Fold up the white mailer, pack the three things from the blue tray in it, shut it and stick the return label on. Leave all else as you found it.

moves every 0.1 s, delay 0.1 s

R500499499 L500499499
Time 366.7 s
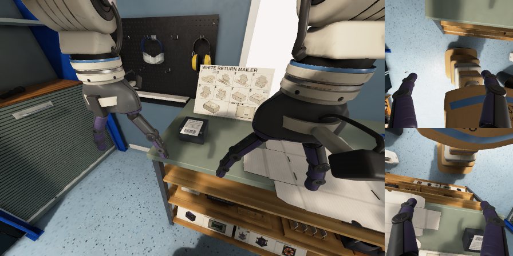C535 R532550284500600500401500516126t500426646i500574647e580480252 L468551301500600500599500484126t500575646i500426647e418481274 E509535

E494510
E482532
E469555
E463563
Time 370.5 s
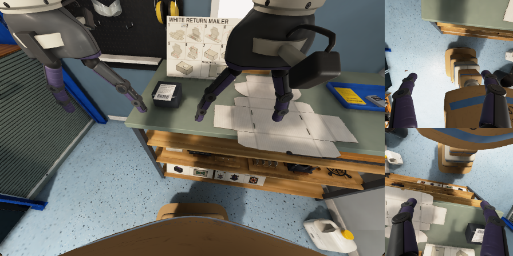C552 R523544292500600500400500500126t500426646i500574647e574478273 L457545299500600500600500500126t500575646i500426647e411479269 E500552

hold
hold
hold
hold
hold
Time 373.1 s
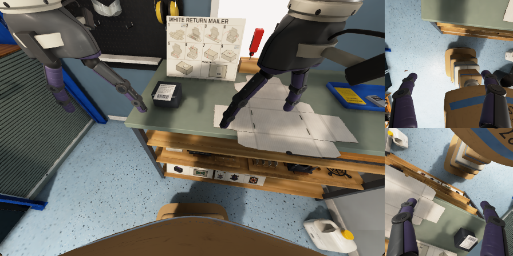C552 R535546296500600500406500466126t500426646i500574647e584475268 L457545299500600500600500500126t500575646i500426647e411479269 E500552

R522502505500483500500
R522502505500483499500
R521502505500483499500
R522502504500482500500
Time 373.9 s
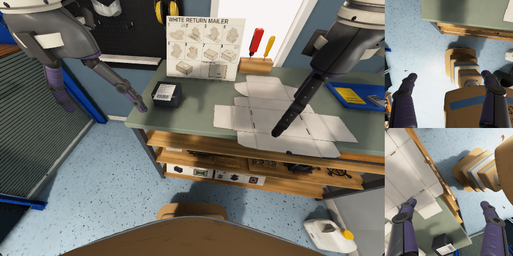C552 R555549301500600500436500423126t500426646i500574647e596477263 L457545299500600500600500500126t500575646i500426647e411479269 E500552

R522502504501482500500
R522502504501482499500
R521502505500483499500e504500495
R520502505500483499500
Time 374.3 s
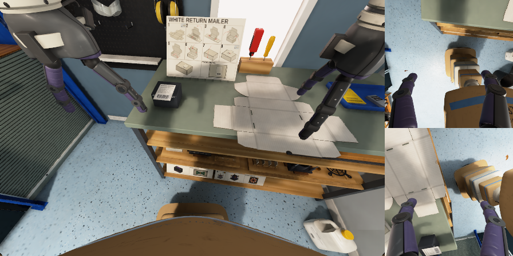C552 R564550303500600500460500409126t500426646i500574647e601478261 L457545299500600500600500500126t500575646i500426647e411479269 E500552

R520502504501483499500
R520502504501483500500
R519501504500484500500
R512500502500491499500
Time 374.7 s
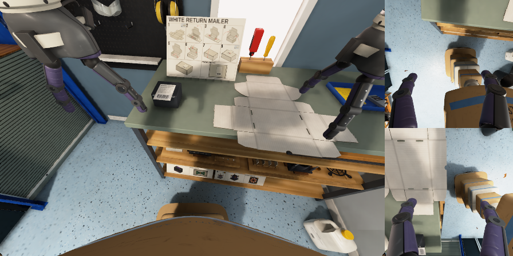C552 R573552306499600500485500401126t500426646i500574647e605479259 L457545299500600500600500500126t500575646i500426647e411479269 E500552

hold
hold
hold
hold
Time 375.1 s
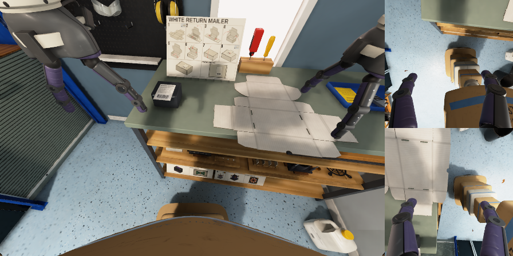C552 R576552306500600500490500401126t500426646i500574647e605479258 L457545299500600500600500500126t500575646i500426647e411479269 E500552

hold
R499498499
R498497498
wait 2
R500499499
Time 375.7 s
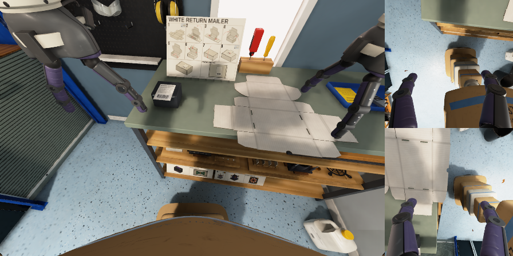C552 R575552306500600500489500401126t500426646i500574647e605479258 L457545299500600500600500500126t500575646i500426647e411479269 E500552

hold
hold
B500499500
hold
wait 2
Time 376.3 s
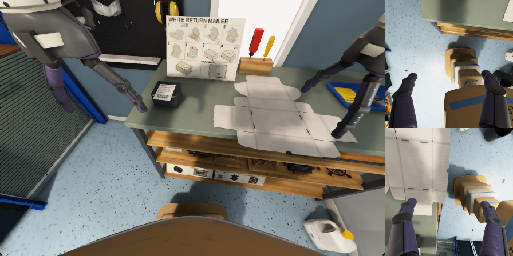C552 R575552306500600500489500401126t500426646i500574647e605479258 L457545299500600500600500500126t500575646i500426647e411479269 E500552

hold
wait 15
B501495500
B503483500
B506468501
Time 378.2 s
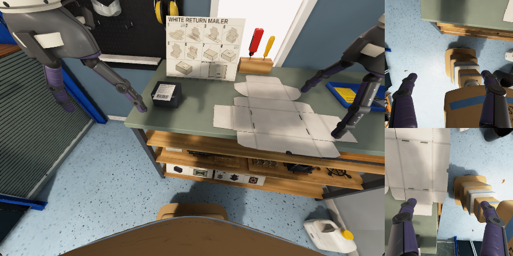C552 R575551306501600500489500401126t500426646i500574647e606479258 L457545299500600500600500500126t500575646i500426647e412479269 E500552

B508456501
B509450500
B510448500
B510452500
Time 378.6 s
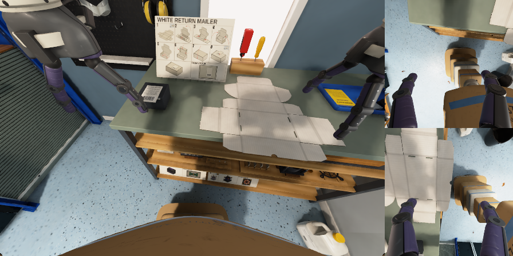C552 R576552306500600500489500401126t500426646i500574647e606479257 L457545299500600500600500500126t500575646i500426647e411478269 E500552

B508462500
B505476500
B502489500
B498492500
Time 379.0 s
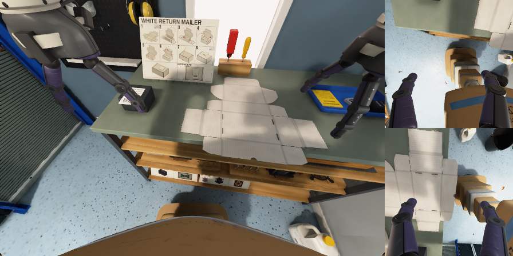C552 R575552306500600500489500401126t500426646i500574647e603479258 L456545299500600500600500500126t500575646i500426647e409479268 E500552

B493485500
B489475501
B485467501
B482460501
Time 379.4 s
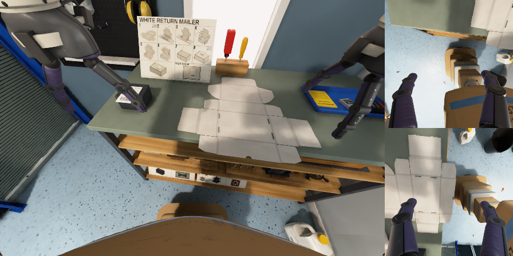C552 R576551306501600500489500401126t500426646i500574647e607479257 L457545299501600500600499500126t500575646i500426647e412478269 E500552

B480454502
B478450502
B477449502
B477448502
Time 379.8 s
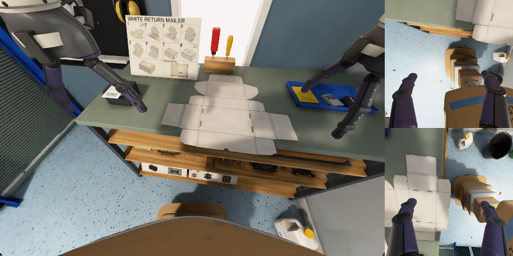C552 R575552306500600500489500401126t500426646i500574647e605479258 L457545299500600500600500500126t500575646i500426647e411479269 E500552

B479452501
B480455501
B483461502
B487470501
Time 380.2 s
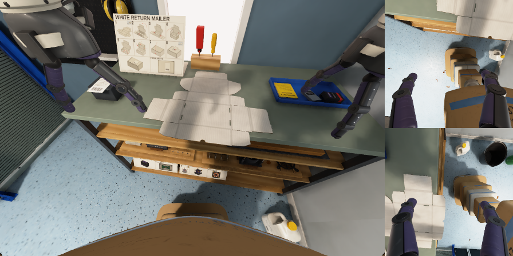C552 R575552306500600500489500401126t500426646i500574647e604479258 L457545299500600500600500500126t500575646i500426647e410479269 E500552

B490478501
B495489500
hold
hold
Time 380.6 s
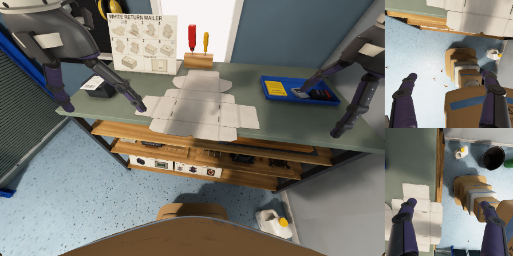C552 R575552307500600500489500401126t500426646i500574647e603479259 L456545299500600500600500500126t500575646i500426647e409479270 E500552

hold
hold
R499502506503499500500 L501503511503495498500e498501501
R495505516505497501500 L500509526505489495500e495503501
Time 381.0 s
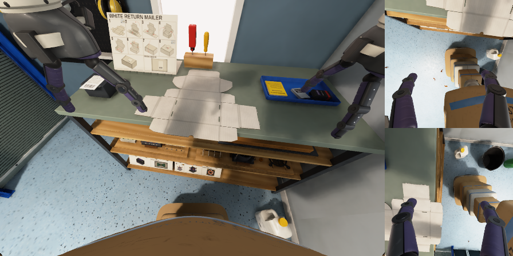C552 R575552306500600500489500401126t500426646i500574647e605479258 L457545299500600500600500500126t500575646i500426647e411479269 E500552

R492507523507496501500e503510516 L499511534506486493500e494505504
R492509527509495501500e505512518 L499511535507485493500
R493510528510495502500 L500512535508485493500
R492509528510495502500 L500512535508485493500
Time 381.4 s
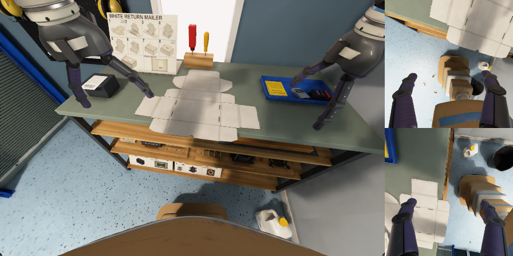C552 R573555316499600509495509401126t500426646i500574647e606482264 L457550313507599508598491519126t500575646i500426647e409481271 E500552

R492509528510495501500e503514517 L500511535508485493500
R493509529510495501500 L500511535508485493500
R493510529510494502500 L500512536508485493500
R492510529510494502500 L500512536508485493500
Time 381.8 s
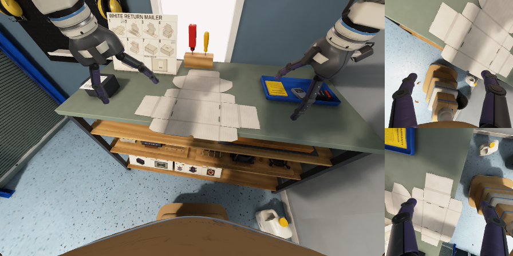C552 R570560330496597523502523403126t500426646i500574647e607487270 L458555329514597521590479539126t500575646i500426647e407486277 E500552

R492509528510495502500e503516516 L501511535508485493500
R492509528510495502500 L501512535508485493500
R493510529511495501500 L501512536508485493500
R493510529511495501500 L500512535508485493500
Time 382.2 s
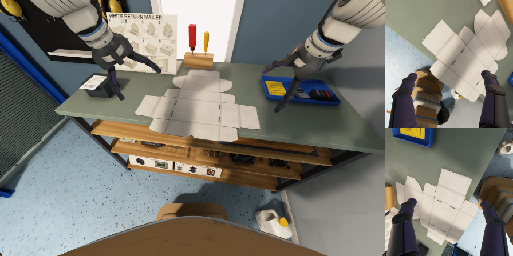C552 R566565343490593535510536407126t500426646i500574647e608493276 L458561345517592534576465555126t500575646i500426647e406493283 E500552

R493510528510495502500 L500512534507485493500
R493510528510495502500 L501512535508485493500
R493510529510494502500 L501512536508484493500
R492509529510494502500 L501511536508485493500
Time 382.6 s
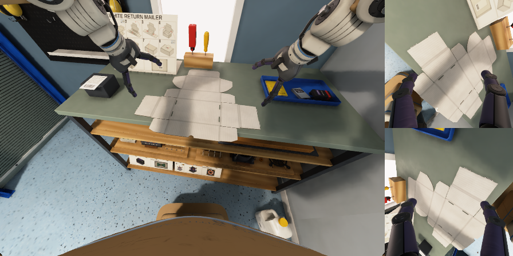C552 R563570356485587547516549414126t500426646i500574647e608499281 L459566362517587547558453566126t500575646i500426647e409500290 E500552

R492510529510495501500 L501512536508485493500
R492510529510495501500 L501512536508484493500
R492510529510494502500 L501512535508485493500
R493510528510494502500 L502511534508485494500
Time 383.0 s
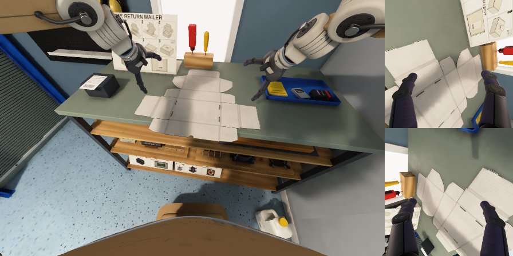C552 R560575370480580557522560423126t500426646i500574647e607505287 L459572378513580559537441572126t500575646i500426647e414507296 E500552

R493510528511495502500 L502512535508485494500
R493512527510495502500 L501513535508485493500
R493518521508496501500 L501517534508485493500
R494523513506497501500 L502521531507486494500
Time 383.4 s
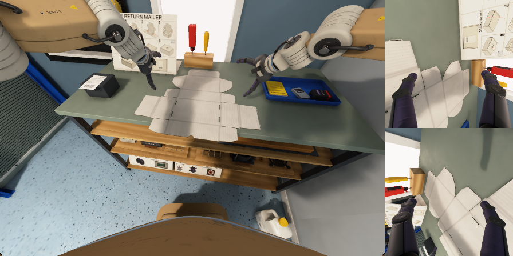C552 R556580383473571565526571434126t500426646i500574647e605514292 L460578394506572569514431571126t500575646i500426647e424517301 E500552

R496522504 L502526517505491497500
R498517499 L502527503
R497509497 L500518498502499499500
hold
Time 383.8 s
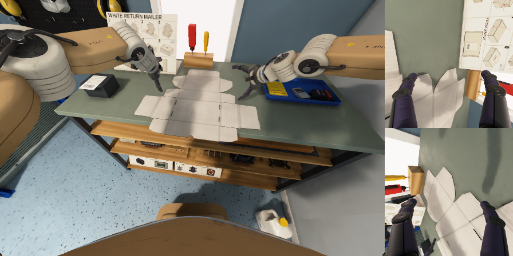C552 R555590387470567568527574438126t500426646i500574647e604521294 L461588403500568574501426568126t500575646i500426647e433528304 E500552

hold
L499499497
hold
hold
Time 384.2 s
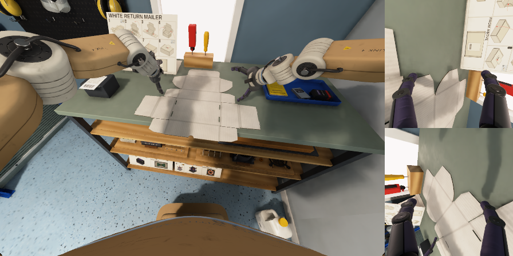C552 R554591387470567568526574439126t500426646i500574647e604522295 L461590403501567574500426567126t500575646i500426647e433530304 E500552

hold
hold
R500498498 L499498497
L499497496
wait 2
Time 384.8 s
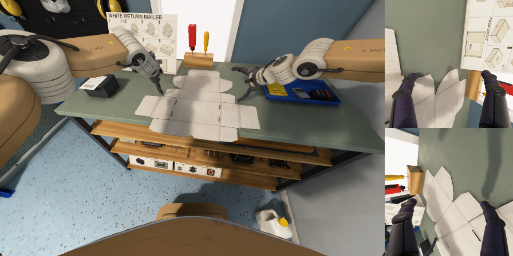C552 R555591387470567568526574439126t500426646i500574647e604522295 L461590402501567574500426567126t500575646i500426647e432529304 E500552

hold
R500504498 L499504498
R501509498 L500509498
R501507498 L500507498
R499502498 L500502497
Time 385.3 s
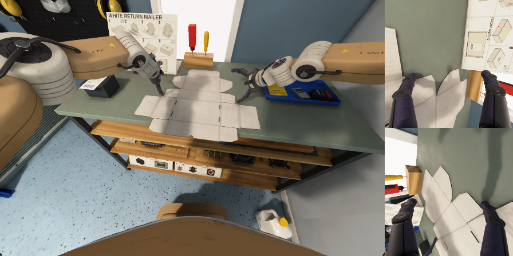C552 R555592386470567568527574439126t500426646i500573647e605523295 L461592403501567574500426567126t500575646i500426647e433530304 E500552

R495502497i500503499 L502502495
R491501494 L503501491i500497499
R487502486499500499500i500505498 L499501484498500500500
R484502479497500499500i500507498 L492501477496500500500i500493498
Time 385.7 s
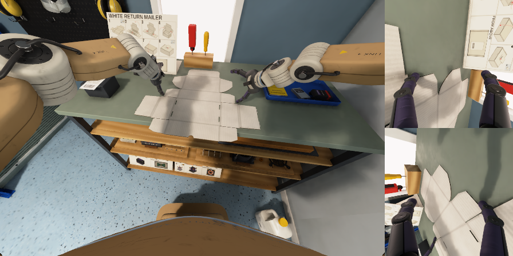C552 R553593385470567568527574438126t500426646i500570648e604523295 L462593401501567574501426567126t500575646i500431648e432530304 E500552

R482502475496500499500i500509497 L487502473495500500500i500492497
R482502475495500498500i500510496 L484502473494500500500i500491496e480490497
R484502478495500498500i500511495 L485503477494500500500i500490496e485491497
R487502482496500499500i500512495 L488502482496500500500i500490496
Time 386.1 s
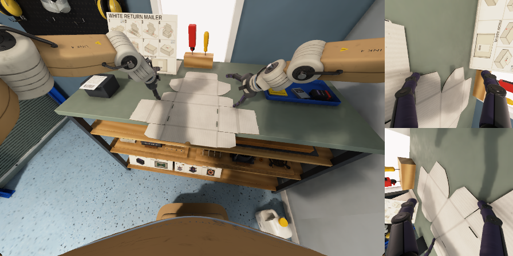C552 R547594376472572564529570435126t500426646i500569649e603520295 L458593391501572570501430572126t500574646i500430648e422525303 E500552

R492502488i500512495 L493502488i500489496
Ri500512495 Li500489495
Ri500512495
Li500488494
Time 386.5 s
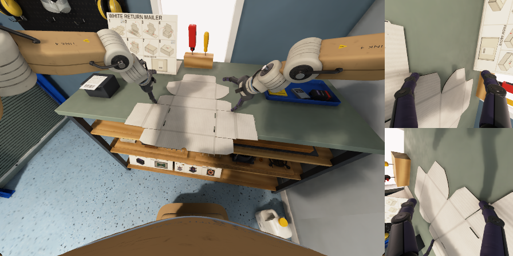C552 R544594372473574562530567432126t500425646i500571648e601519296 L455594387501574567500433574126t500574646i500429648e418523302 E500552

R499500498t500505500i500502497 L499500497t500495500i500498497
R499492497t500512500i500492499 L499491497t500488500i500508499
R498482497500501501500t500512500i500490499 L500481496499500500500t500488500i500511500
R495478497497502503500t500510499i500487500 L504478487498501499500t500490500i500513501
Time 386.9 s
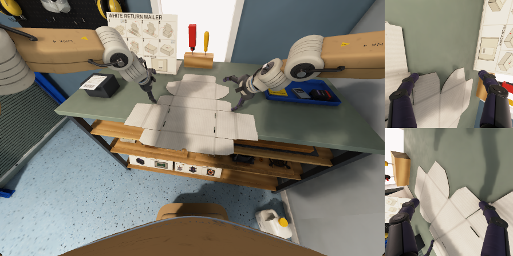C552 R544592371473574561530567432117t500434646i500567646e601518295 L455592386501574567501433574117t500566646i500433646e418523301 E500552

R490483495493502505500t500507500i500488500 L509484477497502499500t500493500i500512500
R487491495491503506500t500506500i500488500 L512492471496502498500t500495500i500512500
R486498495490503507500t500505500i500487500 L514499467494502498500t500495500i500511500
R486501494489503508500t500505500i500488500 L515502466494502498500t500495500i500512500
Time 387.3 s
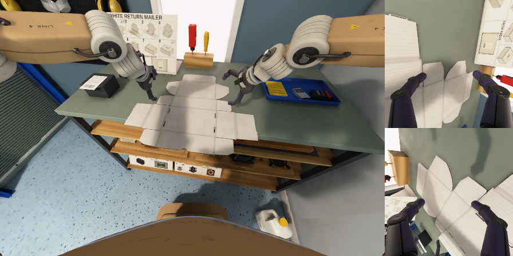C552 R539587370470578554522561424093t500443646i500552646e600515295 L459587376504577563501437577093t500557646i500448647e416517300 E500552

R486501494490503508500t500507500i500489500 L515502465494502498500t500493500i500511500
R486501494490503508500t500508500i500495500 L515502465494502498500t500492500i500505500
R486501494490503507500t500509500i500496500 L515502465494503497500t500492500i500504500
R486502494490503507500t500508500 L515502466494503497500t500492500
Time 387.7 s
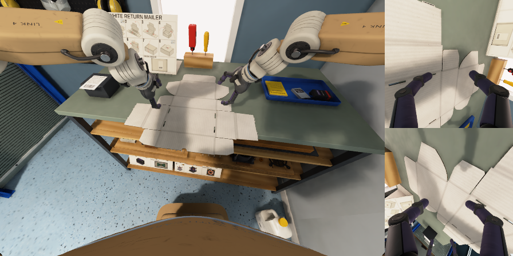C552 R533588367462582543511550414073t500452646i500542646e597516297 L466588362509582557502443582074t500548646i500458647e414515299 E500552

R486501494490504507500t500499500i500494500 L515502466494502498500t500501500i500505500e503495499
R487501494490504508500t500508499i500480497 L515502466494502498500t500492499i500519497
R487502493490503508500t500504500i500495500 L515503465494502498500t500500499i500502500
R487502494490503508500t500503500i500505501 L515502465494503498500t500487499i500512498
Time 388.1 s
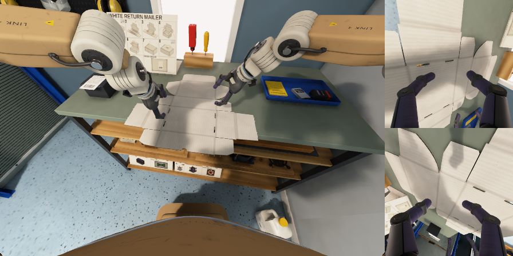C552 R527589365455583533501537407055t500459646i500530645e593519299 L473589347514586550503450586057t500542646i500468646e414514298 E500552

R486502494490503508500 L515502465494503498500t500499500i500490501
R486501494490503507500t500499500 L515502466494502498500
R487502494490503507500i500503500 L515502467494502497500t500504500
R486502494490503508500 L515502466494503497500
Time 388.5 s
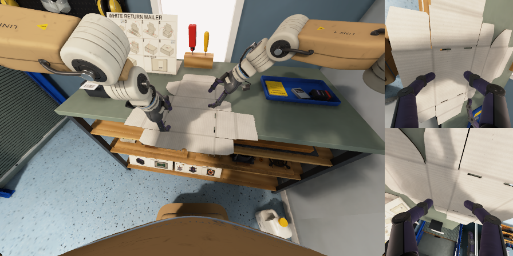C552 R521591363447582522494522403063t500459646i500539647e590523301 L480591332518589542504457590060t500539646i500463646e417513299 E500552

R485504493490503508500 L515503465494503498500
R486507494490504507500 L514505467495502498500e511498501
R485512495491504507500 L514508469496502498500e511503503
R486518496494502505500 L509518477500501498500e512512506
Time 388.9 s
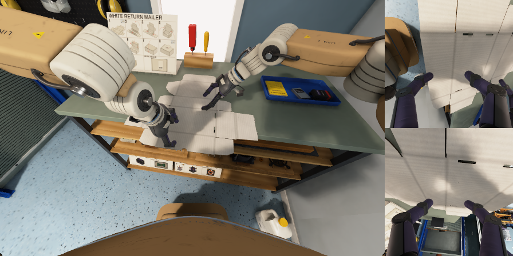C552 R514594360439578512487505401064t500459646i500540647e587527302 L486593318523591535506463593063t500540646i500460646e421512299 E500552

R489523498497501502500 L504528487505499498500e514519508
R493520499499500501500 L502530498507499498500
R497515499 L501525506508499498500
R498512499 L501512512507498499500
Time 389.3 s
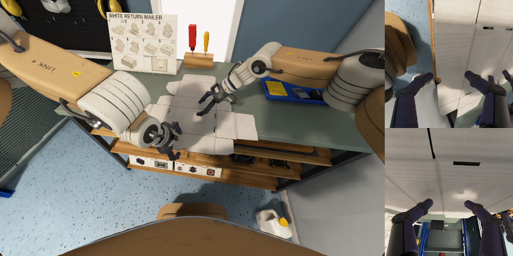C552 R510603360436577509486500401064t500459646i500540647e582535304 L489605314525588541504457590064t500540646i500460646e427519302 E500552

R500511498 L501501515505499499500
R501507498 L501498510
L500499503501500500500
hold
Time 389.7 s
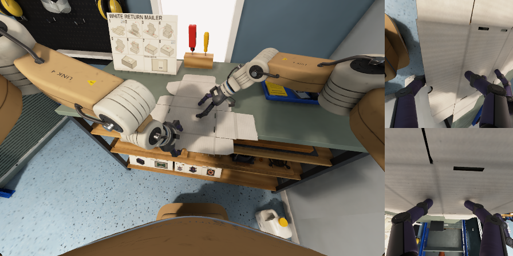C552 R510605360435576509486500401064t500459646i500539646e582537305 L489607320525585546503452587064t500540646i500460646e427523303 E500552

Ri500501501
hold
R501506498
L500498500
Ri500501501 L501498501
hold
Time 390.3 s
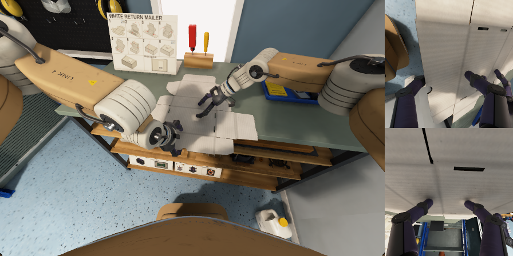C552 R509605361435576509486500401064t500460646i500540646e581537305 L489607320525585546503451587064t500540646i500460646e427523304 E500552

L500499499
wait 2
Rt500499501 Le501495499
Le505487497
Ri500502502 Le506484496
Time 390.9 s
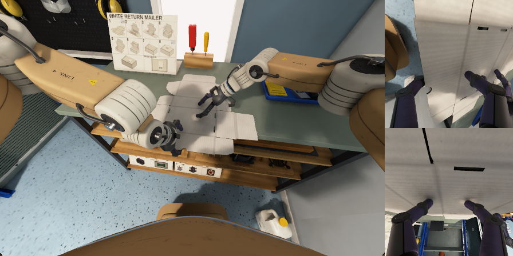C552 R509605361435576509486500401064t500460646i500540646e581537305 L489607320525585546503451587064t500540646i500460646e428522303 E500552

L500490500498500500500
L499477502495501500500
L500469508492502501500
L502468514490502502500i500502500
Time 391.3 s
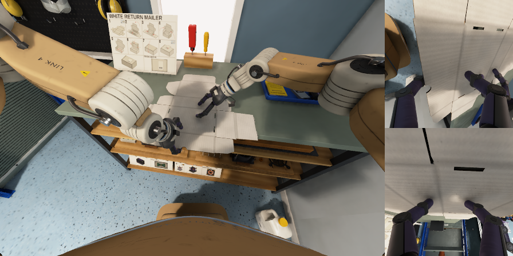C552 R509605361435576509486500401063t500460647i500540647e581537305 L489603321525586543503454589065t500540646i500459647e427515301 E500552

Rt500499500 L504471520487503502500e494484493
L504477525484503502500i500505500e504492497
L505483530484503502500e516499501
Rt500499499 L506491533484503502500i500509499
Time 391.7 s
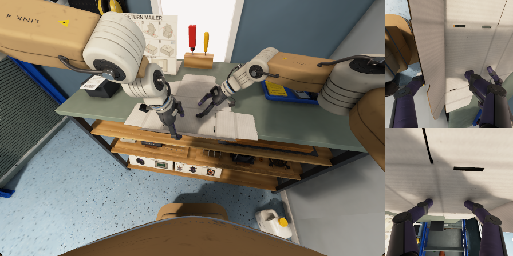C552 R510605361435576509486499401063t500460647i500539647e581537305 L491592329523594525508472596069t500540646i500455647e425509299 E500552

Ri500503501 L506497533486503502500i500510499
L506503531489503501500i500511499
Rt500499500 L505508528492502501500i500512499
L504510525494500501500i500512499
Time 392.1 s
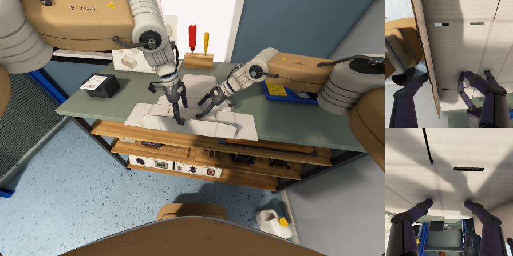C552 R509605361435576509486499401064t500459646i500539647e581537305 L493591342521598503514494599068t500540646i500455647e440512300 E500552

L503506518497500501500i500512499
Ri500504501 Li500512499
L498497494503499499500i500511499
L495491481506498499500i500510499e457480506
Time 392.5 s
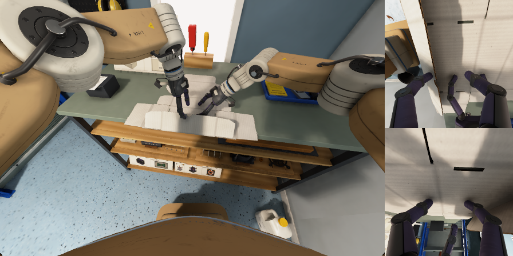C552 R509605360435576509486499401064t500459646i500539647e581537305 L494594349520598496515501599064t500540646i500460646e455520298 E500552

L493487470509498499500
Rt500499501 L493488464512497498500i500503500
L493492463513497497500i500500501
L495501467510498498500i500498501
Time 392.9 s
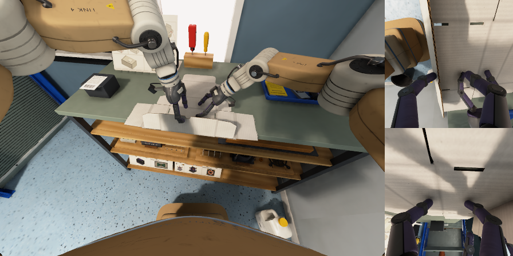C552 R509605360435576509486499401064t500459646i500540647e581537304 L492591338521597509512488599056t500540646i500468645e434512300 E500552

L497508471508499498500i500497501
Ri500504500 L498511475506499499500i500495500
L498508481504499499500i500494500
L499503491
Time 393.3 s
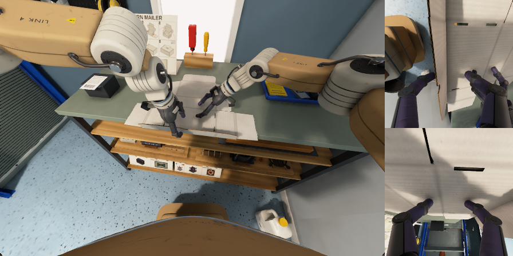C552 R510605361435576509485500401064t500460646i500540647e582537305 L491594326523595523509475596059t500540646i500465647e424513300 E500552

Ri500504501
hold
hold
R502490498500500499500 L499500497t500495500i500505500
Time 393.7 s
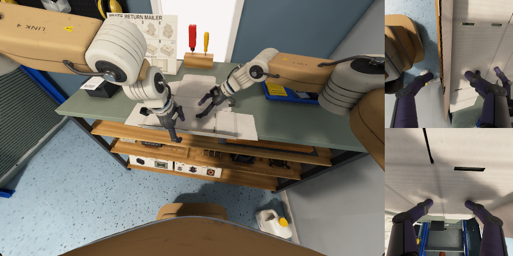C552 R510605361436576510485500401064t500460646i500540646e582537305 L491595324524594524509473596063t500540646i500461646e423513300 E500552

R503475498499502500500t500498500
R508468501496506503500i500500501 L499499496t500495500i500505500
R516474503492510505500t500501500i500497500 L499499496t500495500i500505500
R519482504490512507500i500497499 L500500497t500495500i500505500
